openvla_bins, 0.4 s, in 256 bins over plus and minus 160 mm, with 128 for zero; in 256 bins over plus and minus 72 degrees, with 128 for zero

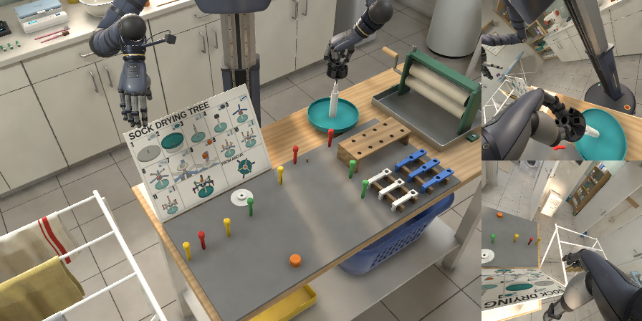R -266 -143 1278, 5 71 71, -2 71 -71, 96, tips 15 -12 123, 21 106 124, 4 106 125, -13 107 122, -28 104 102. L 330 -330 1539, 4 70 71, 99 5 -10, 17, tips 16 -30 124, 23 -63 125, 6 -62 125, -10 -43 56, -22 -42 51. Base. Camera 1984, -5 -71 -71

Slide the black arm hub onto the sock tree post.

128 128 128 128 128 128 255 128 128 128 128 128 128 128 128 128 128 128 128 128 128 128 130 128 132 128 128 128 7 127 128 128 128 128 128 128 128 128 128 128 128 128 128 128 128 128 128
